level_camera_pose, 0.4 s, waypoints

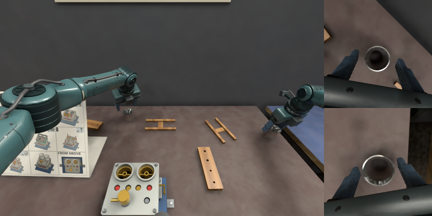R 497 464 469, -5 98 22, 98 0 19, 72. L -175 424 581, -20 91 35, 86 0 51, 72. Base. Head 0 37. Camera 516, 0 60 80, 100 0 0
R624616367495598522598500519072 L456606395480591535586500551072 B500500500 E500500

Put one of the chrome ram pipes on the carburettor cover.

R624616367495598522598500518050
